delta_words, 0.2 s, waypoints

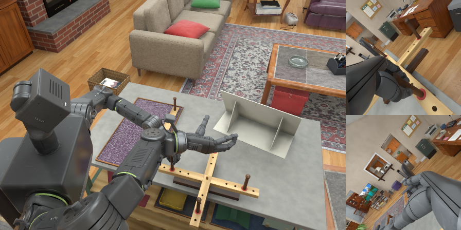R 132 563 554, 67 1 74, 74 15 -66, 81, tips 13 -10 103, 18 89 104, 3 90 105, -11 90 102, -24 88 86. L -12 1021 785, 9 99 -7, -82 11 57, 8, tips 12 -28 105, 18 -51 106, 3 -47 106, -11 -42 102, -23 -44 91. Base. Camera 1165, -1 68 73, 100 1 0

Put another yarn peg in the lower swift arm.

R right 0 L right 0 close 2t499500500i500501500m500500501r500500500l500500500 B500500500
